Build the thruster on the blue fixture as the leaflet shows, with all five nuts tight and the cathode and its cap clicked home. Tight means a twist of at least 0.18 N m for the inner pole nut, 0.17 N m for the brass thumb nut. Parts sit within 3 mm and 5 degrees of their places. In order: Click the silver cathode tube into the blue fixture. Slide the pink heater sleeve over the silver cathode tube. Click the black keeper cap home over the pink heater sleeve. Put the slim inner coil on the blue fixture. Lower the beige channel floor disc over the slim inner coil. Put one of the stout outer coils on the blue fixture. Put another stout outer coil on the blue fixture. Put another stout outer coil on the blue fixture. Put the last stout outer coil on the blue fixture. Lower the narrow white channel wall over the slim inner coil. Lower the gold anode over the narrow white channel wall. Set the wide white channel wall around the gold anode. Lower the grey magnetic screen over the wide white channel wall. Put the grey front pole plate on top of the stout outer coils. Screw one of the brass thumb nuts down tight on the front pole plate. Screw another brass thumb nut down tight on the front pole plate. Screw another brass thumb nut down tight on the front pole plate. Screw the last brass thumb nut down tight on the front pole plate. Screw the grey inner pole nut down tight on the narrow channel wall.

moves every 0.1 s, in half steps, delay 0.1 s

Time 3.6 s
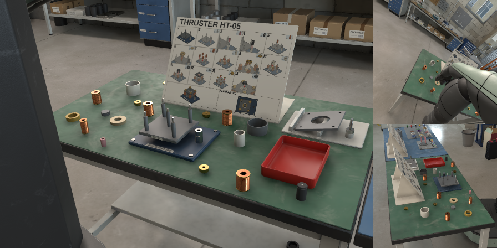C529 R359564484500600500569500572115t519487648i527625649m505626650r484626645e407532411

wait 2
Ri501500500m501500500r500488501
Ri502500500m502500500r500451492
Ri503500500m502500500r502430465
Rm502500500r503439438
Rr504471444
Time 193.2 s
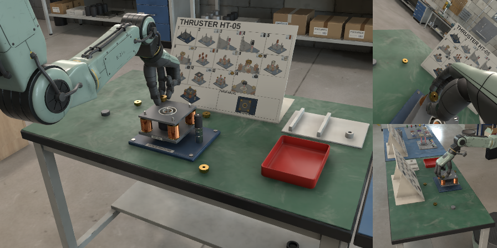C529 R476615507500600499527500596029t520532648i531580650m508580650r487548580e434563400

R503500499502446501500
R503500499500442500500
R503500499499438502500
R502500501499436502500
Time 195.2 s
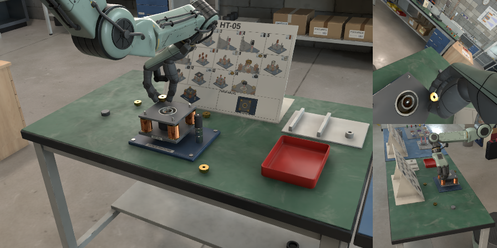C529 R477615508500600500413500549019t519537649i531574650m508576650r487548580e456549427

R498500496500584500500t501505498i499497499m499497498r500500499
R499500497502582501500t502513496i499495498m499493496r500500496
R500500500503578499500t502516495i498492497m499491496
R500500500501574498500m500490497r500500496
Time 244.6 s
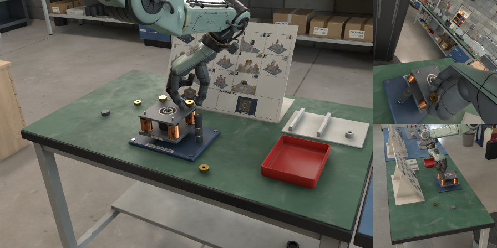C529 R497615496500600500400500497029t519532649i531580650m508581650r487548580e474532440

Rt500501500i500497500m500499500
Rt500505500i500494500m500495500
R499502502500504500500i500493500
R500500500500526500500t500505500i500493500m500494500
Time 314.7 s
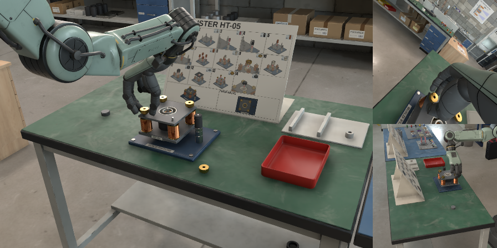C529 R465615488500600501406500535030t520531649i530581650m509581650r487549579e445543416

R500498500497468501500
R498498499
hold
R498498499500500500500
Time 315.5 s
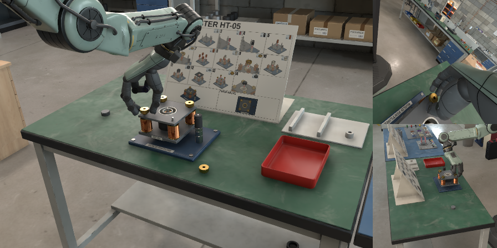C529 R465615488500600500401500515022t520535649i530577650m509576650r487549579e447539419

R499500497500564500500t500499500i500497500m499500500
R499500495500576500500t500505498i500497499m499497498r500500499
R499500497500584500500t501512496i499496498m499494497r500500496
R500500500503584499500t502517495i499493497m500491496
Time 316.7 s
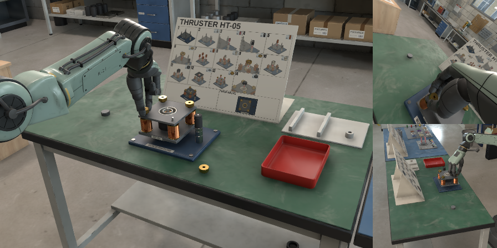C529 R464615488500600500518500598015t520540648i531573650m509576650r487550570e418562383

R501498498500556500500
R501498498501554498500r500501498
R501500498499554497500
R499498497498554499500
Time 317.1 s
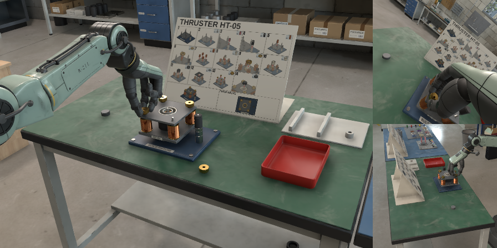C529 R464615488500600500557500582015t520540648i531573650m509576650r487551568e415563382

R499498497500556500500
R501500498500560500500
R499500497499562502500
R499500497497566501500
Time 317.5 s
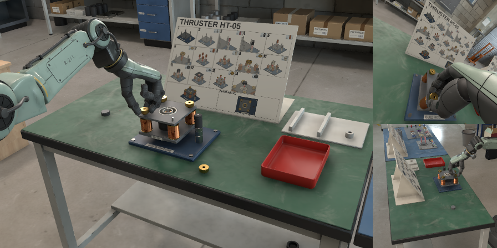C529 R464615488500600501587499549015t520540648i531573650m509576650r487551567e414562388

R498500499497570501500
R498500499497574501500
R498500499497578501500
R498500499499582502500
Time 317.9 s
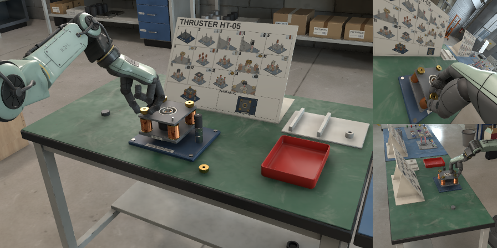C529 R464615488500600501600500497015t520540648i531573650m509576650r487551567e415557403

R499500497499582502500
R499500497497582501500
R499500497497580501500
R498500499498576503500
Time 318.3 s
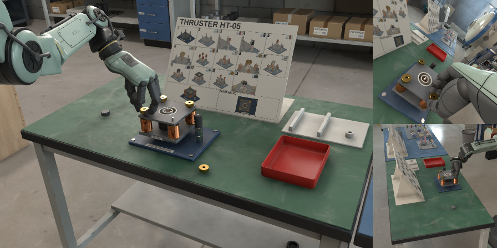C529 R465615489501600501579500438015t521540648i531573650m509576650r487551567e420546422

R499500497498570503500
R498500496499562502500
R497500498501558503500
R497500498501542503500
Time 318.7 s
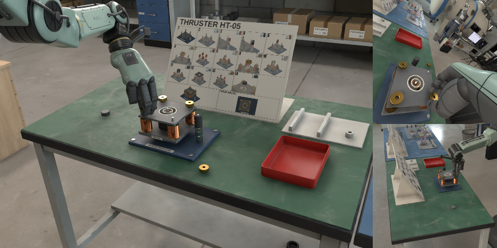C529 R465615489502600500538499408015t521539648i531573650m509575650r487551567e427533437

R497500498501518503500t498514496r499501500
R497500498501504503500
hold
R496500500t499514496i499494498m499492497
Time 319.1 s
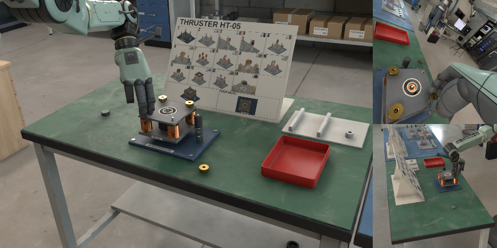C529 R465615488501600500525500403016t520539648i531572649m509575650r486552567e429530439

R496500500499498502500t499507498i500497499m500496499
Rt501500500i500501500m501500500
Rt500499500m500501500
R497500498501496503500
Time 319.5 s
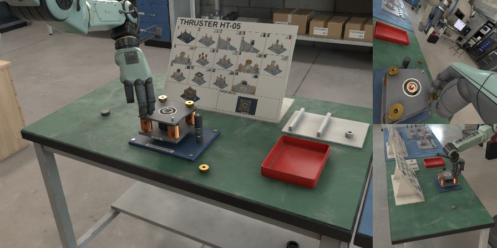C529 R465615488501600500525499403018t521537648i531573650m509576650r486552567e429529440

R498500499501482503500t499499500i500501500m500501500
R497502501500460500500t499499500i500501500m500502500
R497502501501446498500t499497500i500504500m500504500
R498500499502436501500i499504500
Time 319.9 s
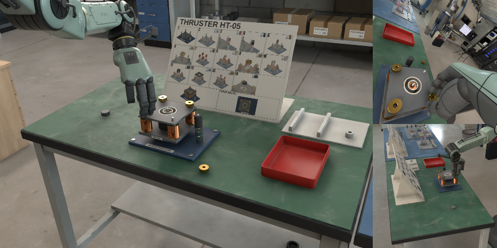C529 R465615488500600499544499410021t521536648i531575650m509577650r486552567e425538432

R498500499502430501500
R500502500501424498500i500502500r501498504
R500502500501418498500t499499500r501499506
R498502499501416498500i500501500r500499506
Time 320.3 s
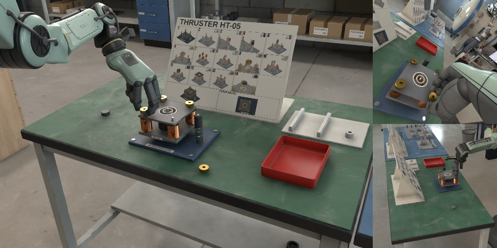C529 R465615488499600500584500446027t520533648i531579650m509580650r486551569e418551415

R498500499501416498500i500501500r500499507
R498500499503416499500t500499500r500499506
R501500498503418499500r500498505
R501498498503422499500r500499503
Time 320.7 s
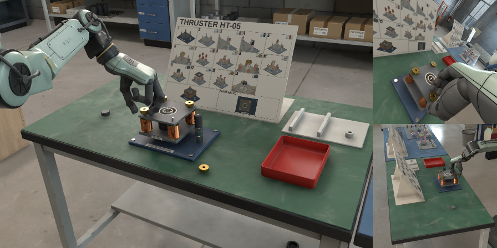C529 R464615488499600499600501506029t520532648i531580650m508580650r487549577e415560396

R500498500503428499500
R500498500503434499500
R501498498503438499500
R501498498503440499500
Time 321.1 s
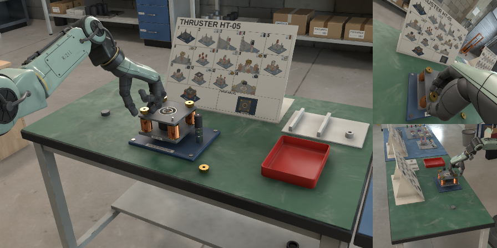C529 R464615488500600499583501556029t520532648i531580650m508580650r486548580e414562385

R503500499503442499500
R502498501503444499500
R503498499502446501500
R503498499502446501500
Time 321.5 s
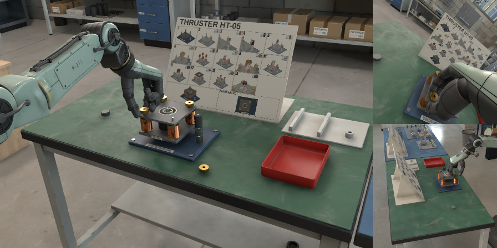C529 R464615487500600499552500586029t520532648i531580650m508580650r486548580e416563382

R503500499502444501500
R503500499500442500500
R503498499500442500500
R503498499500440500500
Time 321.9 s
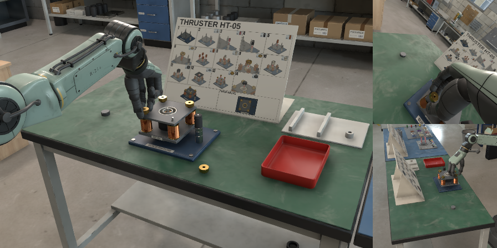C529 R464615487501600500511500599029t520532648i531580650m508580650r486548580e420562385

R502500501500436500500
R502500501499434502500
R504500500499430502500
R504498500499424502500
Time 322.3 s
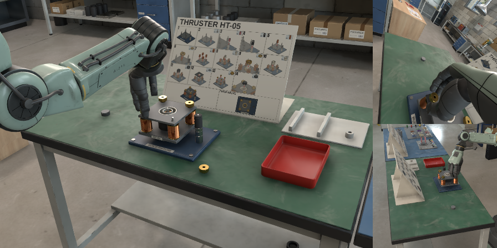C529 R465615487501600500462500592029t520532648i531580650m508580650r486548580e430558394

R503498502499420502500
R501500503499416502500
R502500501497418501500
R502498501497422501500
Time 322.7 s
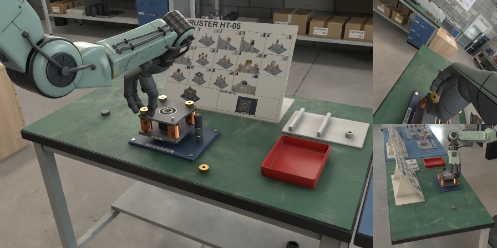C529 R465615487500600501415500553029t520532648i531580650m508580650r486548580e442547410

R501496503497430501500
R500496500498456499500
hold
hold
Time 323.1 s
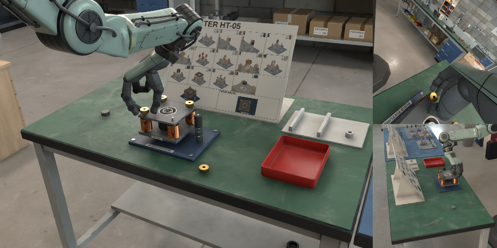C529 R465615488500600500401500514029t520532648i531580650m508580650r486548580e447539420

R499498502499500502500
R499500502
R499502502500500500500
R500500500
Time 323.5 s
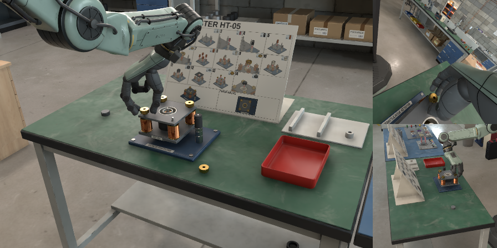C529 R465615488500600500401500514029t520532648i531580650m508580650r486548580e447538421

hold
Rt500501500i500499500m500498500
R501500498t500504500i500496500m500495500
R502502501500506500500t500508500i500492500
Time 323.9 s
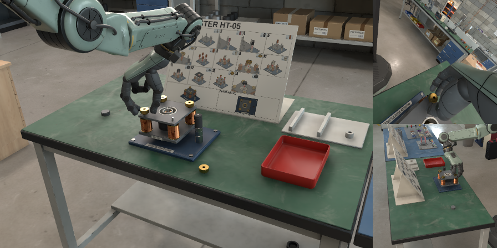C529 R465615487500600500401500514028t520532648i531580650m508579650r486548580e447539421

R502502501500530500500t500504500i500495500m500495500
R499500497500554500500t500504500i500495500m500495500
R498500496500570500500t500501499i500499499m500498499
R499500497500580500500t501509498i499496499m499496498r500500498
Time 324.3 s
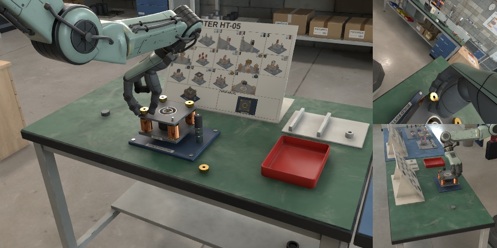C529 R465615488500600500409500541019t519537649i531574650m509575651r486548580e442547410

R499500497500584500500t502515495i499494498m499492496r500500496
R499500497503582499500t502517495i499493498m499491496
R498500499503580499500i499492497m500490496r500500496
R498500499501576498500r500500497
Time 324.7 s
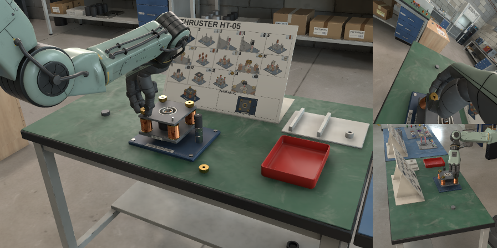C529 R465615487500600500450500587016t520539648i531573650m508575650r486548576e430558395

R498500499501572498500r500500497
R498498499501568498500m499490496r500501497
R498498499501562498500
R498498499503560499500r500501497
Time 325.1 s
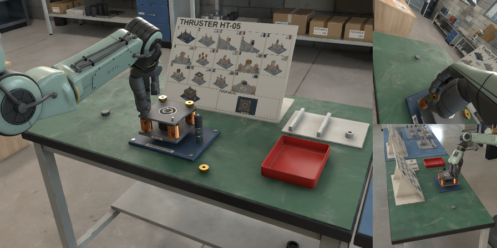C529 R465615487500600499501501600016t519539648i531573649m508575650r486549572e421562385

R498498499502558501500
R498498499500556500500r500501497
R498498499499556497500
R498498499499556497500
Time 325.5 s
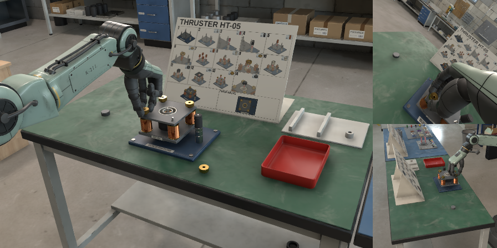C529 R464615488499600500543500590015t519539648i531573649m508575650r486550569e416563382

R498498499500554500500i498492498r500501499
R498498499500554500500
R498498499500558500500
R498500499498562499500
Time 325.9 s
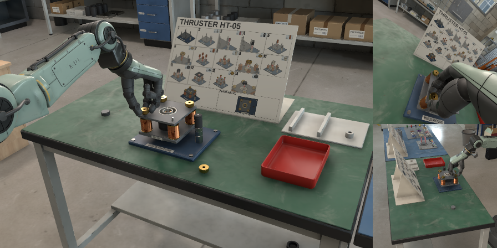C529 R464615488499600500576500564015t520540648i531573650m508575650r486551567e414563385

R497500501498564499500
R498500499498568499500
R498500499498572499500
R498500499497576501500
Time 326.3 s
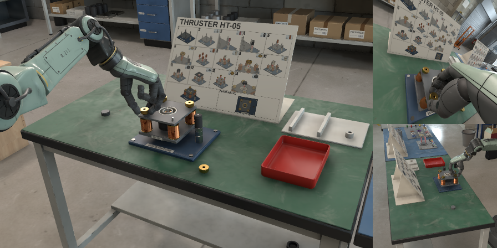C529 R464615488500600501598500519015t520540648i531573650m508575650r486551567e415560396

R500500500499582502500
R500500500497584501500
R498500499497584501500
R498500499497582501500
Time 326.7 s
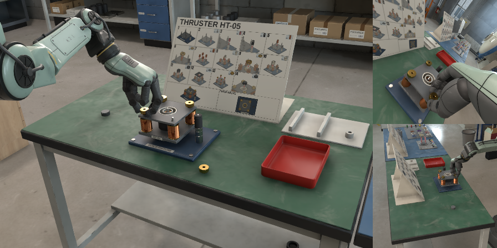C529 R465615488500600501591500458015t520540648i531573650m508575650r486551567e418551415

R500500500499578502500
R498500499499572502500
R498498499499564502500
R500500500498558503500
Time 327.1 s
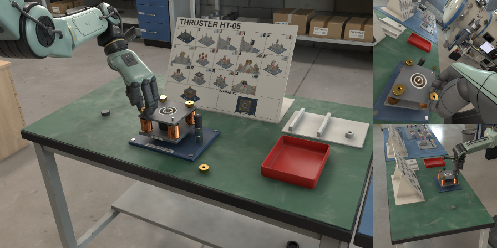C529 R465615489501600501553500415015t521539648i531573650m508574650r486551567e424538432

R498500499498552503500
R498498499499532502500
hold
Rt499515495
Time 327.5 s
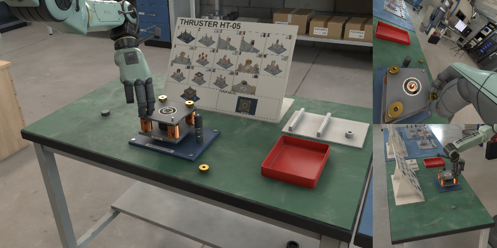C529 R465615488501600499525499403015t521539648i531573650m508574650r486551567e429528440

hold
Rt499511497i499494498m500494498
R498500499502498501500t500504499i500498499m500498499
Rt501500500i500501500m500501500
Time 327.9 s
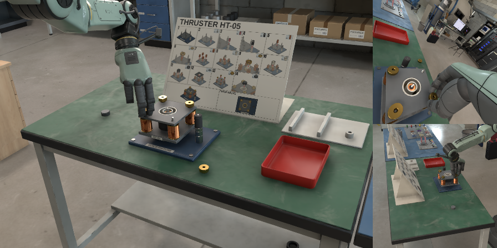C529 R465615488500600499525499403016t521539648i531573650m508574650r486551567e430529440

R497500501500496500500t500499500
R498500499500492500500i500501500m500501500
R500500500500474500500t499500500i500501500m500501500
R500500500500454500500t499498500i500503500m500503500
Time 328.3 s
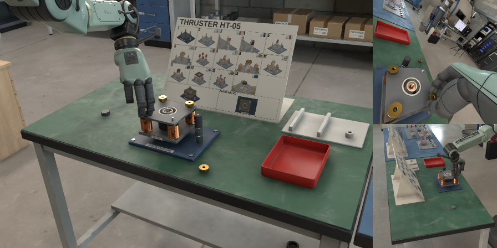C529 R465615488500600500530500405019t522537648i531575650m508575650r486551567e428532437

R498500499501444498500t499496500i499505500m500504500
R498500499501436498500i499504500
R498500499501428498500i500503500m500502500r500499503
R500500500501424498500t499499500m500501500r500497507
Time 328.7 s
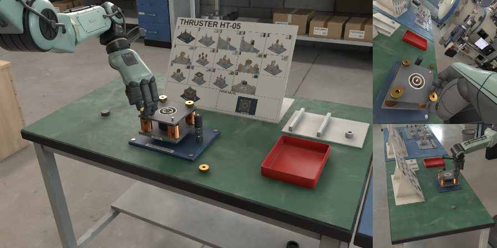C529 R464615488500600500568500427027t521533649i530580650m508579650r486551567e420546423

R500500500501418498500r500497508
R500500500501416498500t499499500r500498508
R499500497501416498500r500500505
R499498497503416499500r500500504
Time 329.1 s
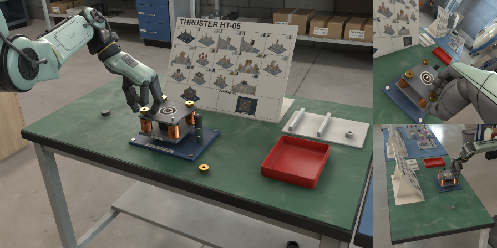C529 R464615488500600499598500479029t520532648i531581650m508580650r486548577e416557404

R501498498503420499500
R501498498503426499500r500500501
R501498498503430499500
R500498500503434499500
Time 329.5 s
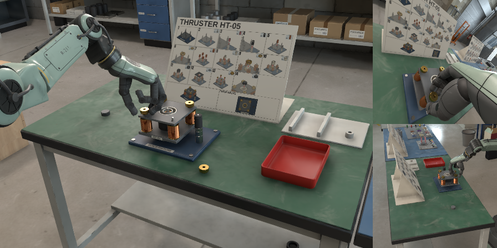C529 R464615488499600499593501537029t520532648i531581650m508580650r486548580e414562389

R501498498501438498500
R503498499503442499500
R503498499503444499500
R503498499503444499500
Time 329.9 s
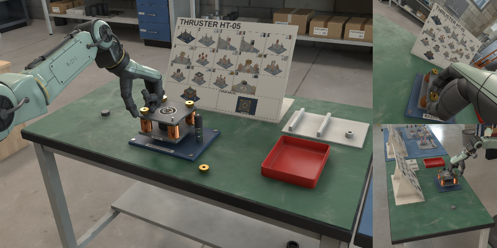C529 R464615488500600499566501575029t520532648i531581650m508580650r486548580e415563383

R504500498502446501500
R504498498500446500500
R503498499500446500500
R502500501502446501500
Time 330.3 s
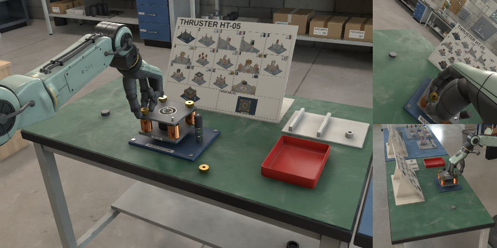C529 R464615487500600499530501596029t520532648i531581650m508580650r486548580e418562383

R503500502502444501500
R503500499500440500500
R503498499500434500500
R503500499499432502500
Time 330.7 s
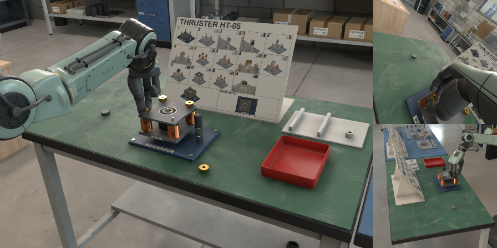C529 R464615487501600500485500599029t520532648i531581650m508580650r486548580e425560389

R504500500499428502500
R503500502499424502500
R502498501497420501500
R502498501497416501500
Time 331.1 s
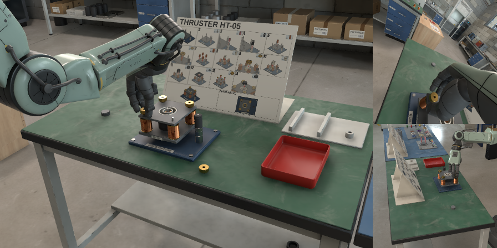C529 R465615487500600501434500575029t520532648i531581650m508580650r486548580e437553402

R502498501498418499500
R502498501498424499500
R500498500497434501500
R500498500497462501500
